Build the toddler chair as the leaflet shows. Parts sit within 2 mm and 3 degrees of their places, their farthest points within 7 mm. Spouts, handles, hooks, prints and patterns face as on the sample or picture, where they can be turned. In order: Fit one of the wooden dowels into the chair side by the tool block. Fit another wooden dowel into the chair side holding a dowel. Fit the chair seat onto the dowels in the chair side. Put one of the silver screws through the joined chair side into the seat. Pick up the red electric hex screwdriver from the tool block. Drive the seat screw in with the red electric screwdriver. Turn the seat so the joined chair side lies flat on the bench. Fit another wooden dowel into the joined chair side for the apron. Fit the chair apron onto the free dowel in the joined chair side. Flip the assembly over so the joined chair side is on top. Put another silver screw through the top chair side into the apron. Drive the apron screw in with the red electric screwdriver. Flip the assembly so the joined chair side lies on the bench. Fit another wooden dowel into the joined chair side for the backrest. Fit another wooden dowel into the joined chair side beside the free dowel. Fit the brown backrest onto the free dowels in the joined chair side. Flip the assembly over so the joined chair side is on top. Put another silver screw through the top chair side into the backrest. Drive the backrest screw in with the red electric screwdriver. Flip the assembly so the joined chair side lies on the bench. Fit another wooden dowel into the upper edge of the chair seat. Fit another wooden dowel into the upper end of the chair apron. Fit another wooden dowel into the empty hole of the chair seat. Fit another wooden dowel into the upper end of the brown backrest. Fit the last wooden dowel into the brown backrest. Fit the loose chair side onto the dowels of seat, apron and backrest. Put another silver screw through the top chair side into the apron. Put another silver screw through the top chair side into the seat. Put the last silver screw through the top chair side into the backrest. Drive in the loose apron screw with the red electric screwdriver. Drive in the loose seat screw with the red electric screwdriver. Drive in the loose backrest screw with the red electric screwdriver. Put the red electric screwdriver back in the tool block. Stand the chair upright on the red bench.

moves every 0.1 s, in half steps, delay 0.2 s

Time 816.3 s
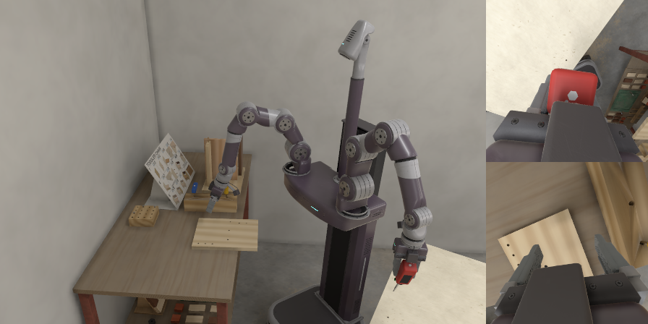C527 R465761643467594510527500596094e503641639 L636733493500600501402499520046e618621535

B499502497
B499501499
B498502496
B496503494
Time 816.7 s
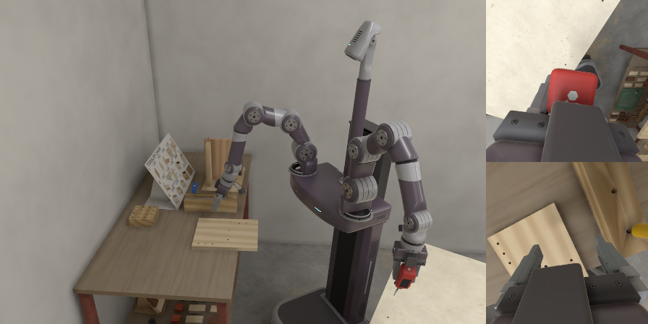C527 R469761647467594511531500595094e510642642 L633733490500600500403500524046e619621531

B495504492
B494505491
B494506489
B493506488
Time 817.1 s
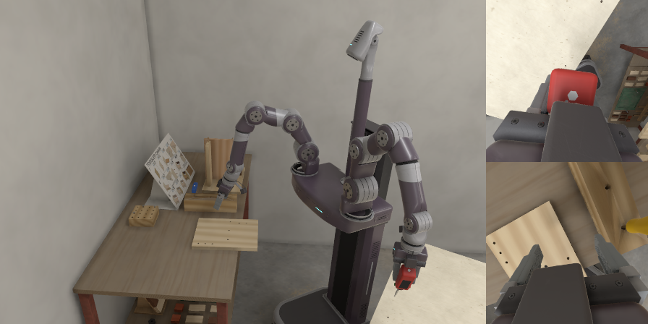C527 R473761649468594512533500594094e513641643 L634733489500600501403500526046e620621530

B493506488
B493507488
B492507487
B492507487
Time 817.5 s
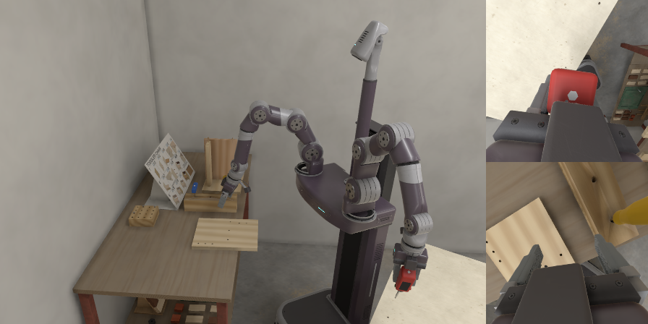C527 R477761652468594513536500593094e518641645 L633733487500600501404500529046e621621528

B493506488
B493506488
B494506489
B495505491
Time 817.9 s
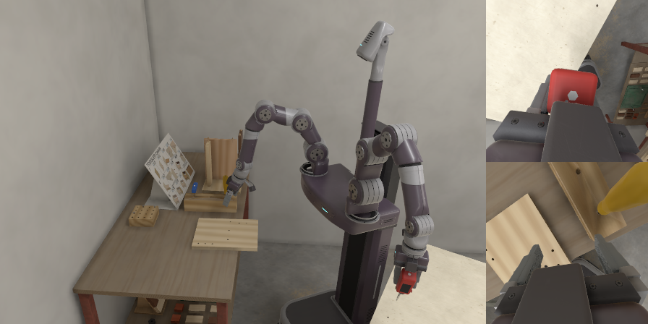C527 R483761655468594514540500592094e524641647 L633733484500600501406500533046e622621526

B495504492
B496503494
B497502496
B498501497
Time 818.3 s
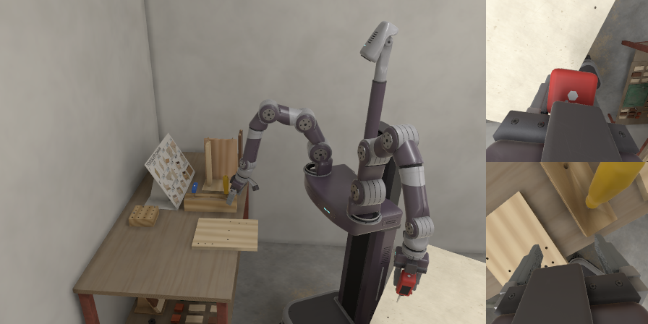C527 R488761658469594515542500591094e528641648 L632733482500600501407500536046e623621525

hold
hold
hold
hold
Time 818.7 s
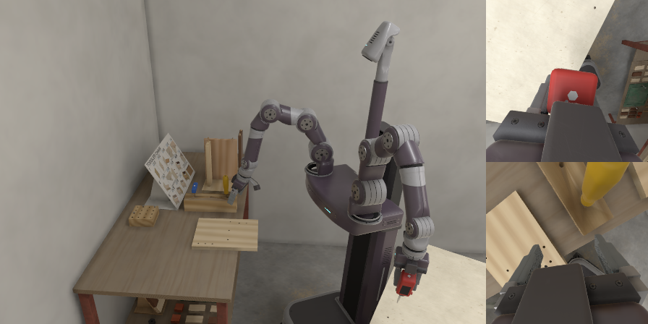C527 R490761659469594515543500590094e530641649 L632733482500600500407500537046e623621524

hold
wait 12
R511494505
R523490508
R542482513
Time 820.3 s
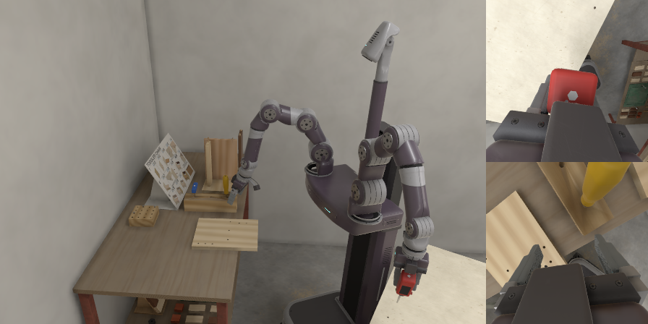C527 R489761659469594515543500590094e529641649 L632733482500600500407500537046e623621524

R559474520
R576466526
R585464530
R580466527
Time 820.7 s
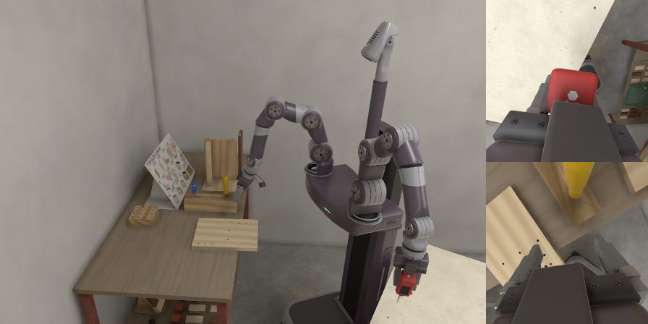C527 R498757661469594515543500590094e537637650 L632733482500600500407500537046e623621524

R567472523
R547482517
R530490513
R514496507
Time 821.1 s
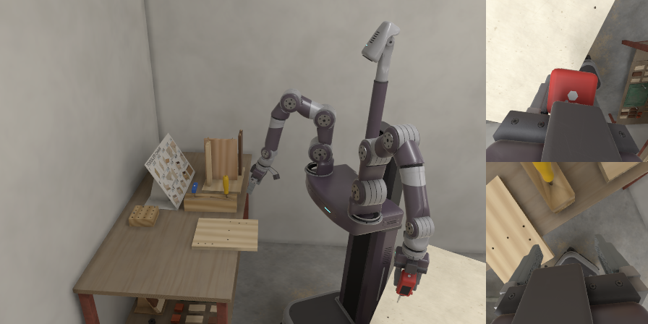C527 R513751666468594515543500590094e554630653 L632733482500600500407500537046e623621524

hold
hold
hold
hold
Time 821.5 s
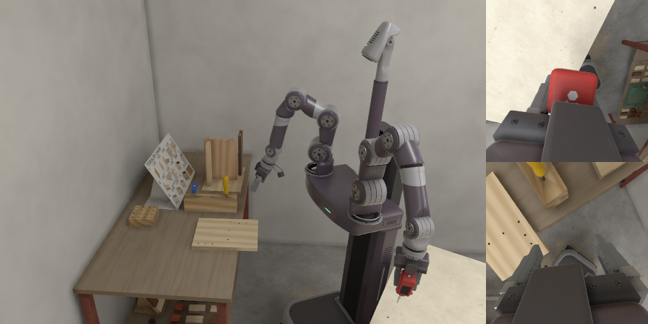C527 R518749668469594515543500590094e558629653 L632733482500600500407500537046e623621524

B499497501
B494488505
B489475510
B484463515
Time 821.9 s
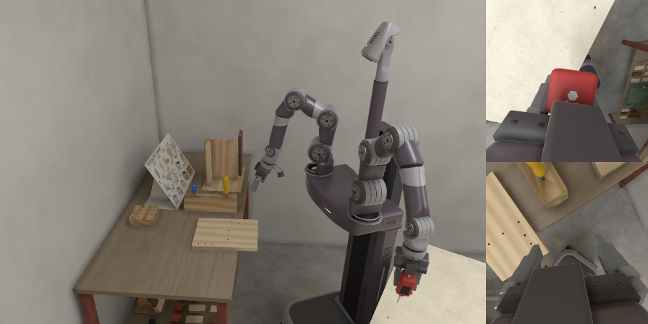C527 R518749668469594515543500590094e557629654 L632733482500600501407500537046e623621525

B480454519
B477448521
B476445522
B476446522
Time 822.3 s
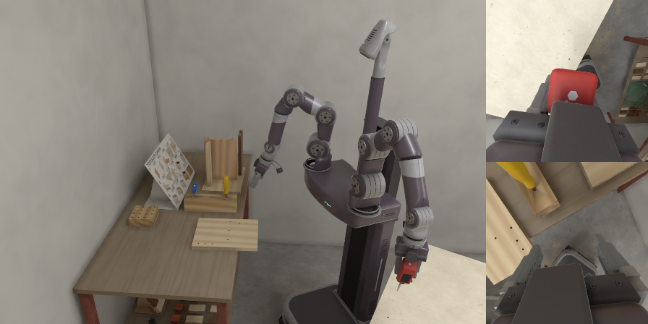C527 R517749677468594514540500592094e557629667 L638733496500600501406500533046e628621542

B479451520
B482460516
B487471512
B492483507
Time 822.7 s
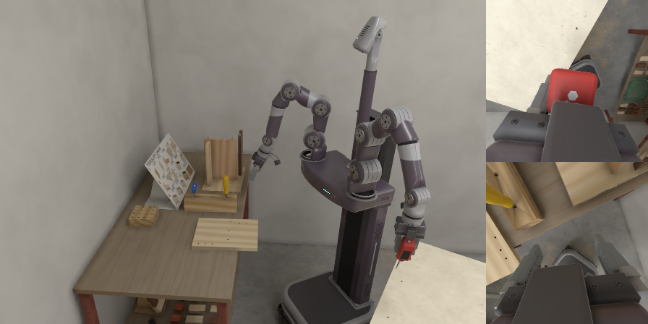C527 R515749699467594511533500594094e555629689 L648733527500600500403500526046e634621567

hold
hold
hold
hold
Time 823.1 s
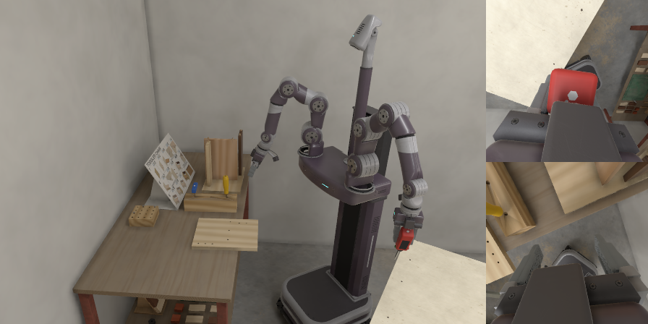C527 R513749707467594510531500595094e554629696 L651733538500600500403500524046e636621577

hold
hold
R499506502 L499502502
R500518500e500518500 L500516500e500518500
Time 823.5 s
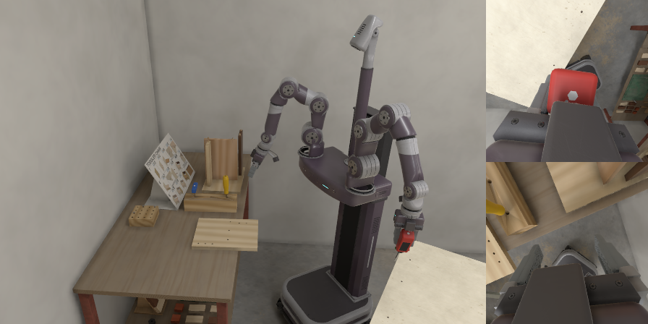C527 R513749705467594511531500595094e554629696 L651733536500600501403500524046e636621577

R500532500e503532499 L500530500e499532502
R502544501e500544500 L500540500e500542500
R499550502e497548501 L499546502e501546496
R500548500e497548501 L499546502e501546498
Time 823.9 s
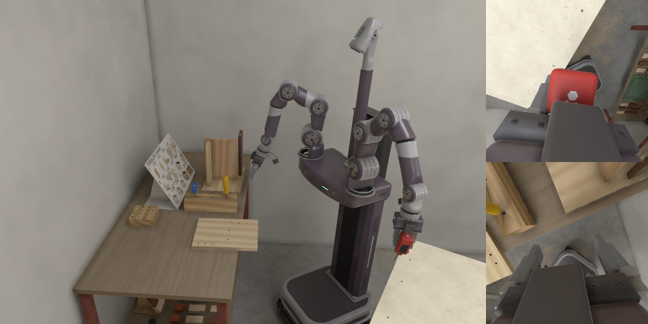C527 R513753706467594511531500595094e554633696 L651737536500600501403500524046e636625577

R500544500e500544500 L499542502e500544500
R499540502e502542501 L500538500e499542502
R501540503e502542501 L502538501e499542502
R502542501e500542500 L502540501e499542502
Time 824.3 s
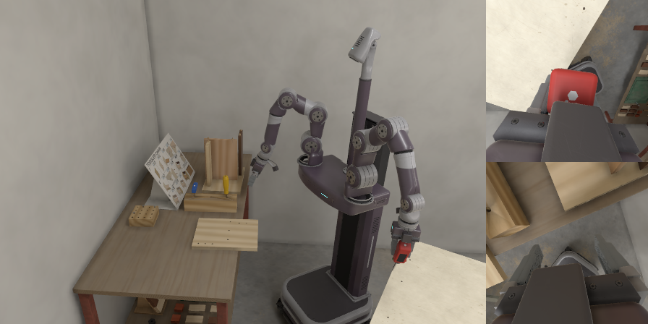C527 R513762706467594511531500595094e553644696 L651747536500600501403500524046e637635576

R500542500e500544500 L499540502e499542502
R499542502e500542500 L499536502e498540503
R499534502e503536499 L500530500e497538508
R500522500e506524499 L499518502e496528509
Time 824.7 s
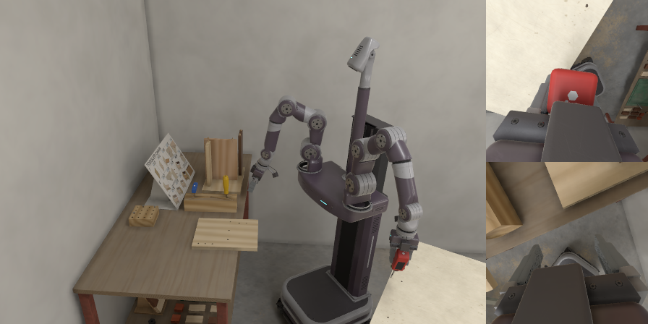C527 R514772706467594511531500595094e553653696 L651757537500600501403500524046e637645576

hold
R499500502 L500498500
hold
hold
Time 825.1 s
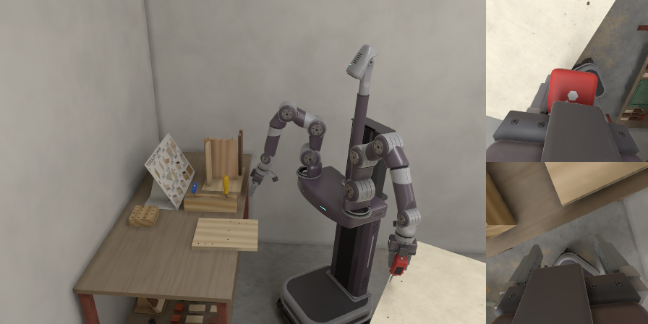C527 R514778706467594511531500595094e554658696 L651762537500600501403500524046e636650577

hold
R501492496502498501500
R501482488504496501500
R502474472512494503500
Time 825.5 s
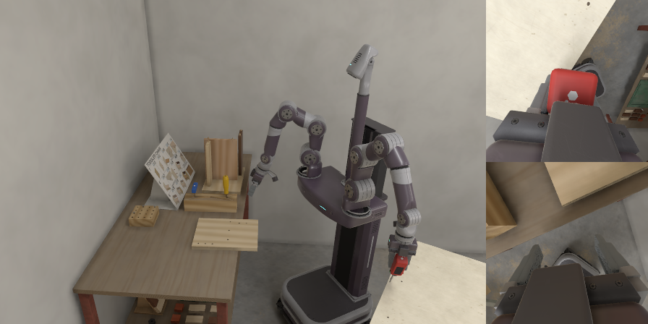C527 R513778706467594511531500595094e554658696 L651763536500600500403500524046e636650577

R503470452520490506500
R508470431531484508500
R510472413537478510500
R511478404541476510500
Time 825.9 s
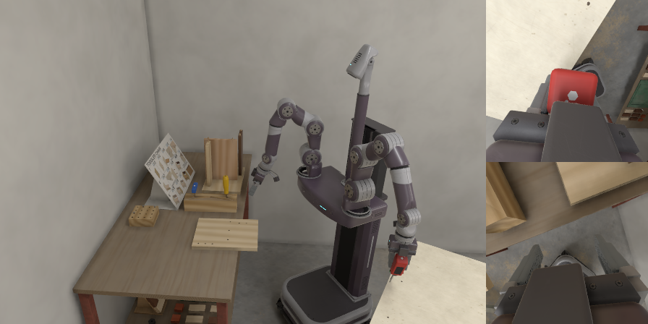C527 R514772700464592518526492596094e552653690 L651763537500600500403500524046e636650577

R512486402544476510500
R513490401546474511500
R513494398544474513460
R513496398543474512460
